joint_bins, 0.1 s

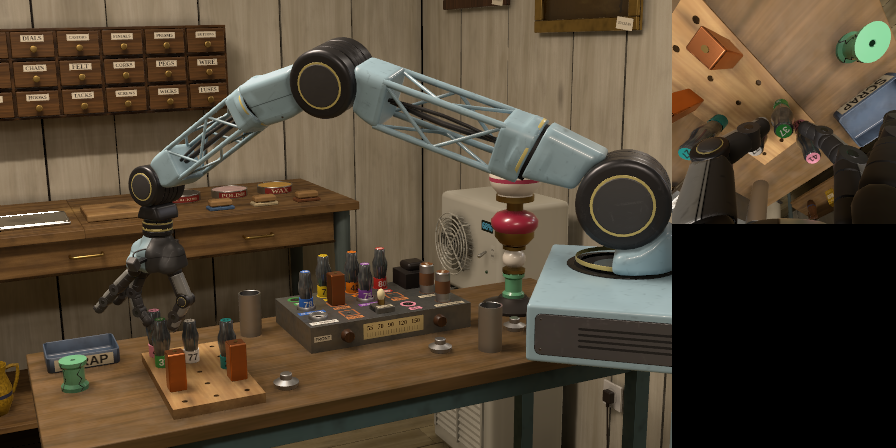R joints 1 64 -13 59 15 55 -11, 946 -107 123, 6 0 -100, 100 -6 6, 38, tips 0 -32 176, 30 125 157, 0 30 178, -30 125 157. Torso joints 563. Base. Camera 44 1346 669, 33 -92 -21, -94 -33 -3

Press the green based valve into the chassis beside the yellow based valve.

128 129 128 127 128 128 128 49 128 129 128 128 128 128 128 127 128 128 128 128 128 128 128 128
